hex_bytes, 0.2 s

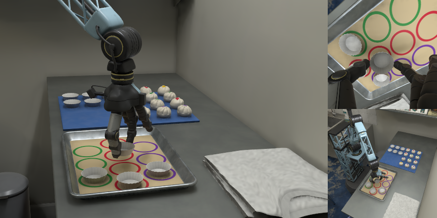R -98 448 1098, 2 100 3, 34 -3 94, 62, tips 0 -45 176, 30 120 161, 0 40 178, -30 119 162. Base. Camera 523, 1 30 95, 100 -3 0

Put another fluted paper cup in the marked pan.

7C17B59048008008009BA800800800800800800800800800800800800800800800
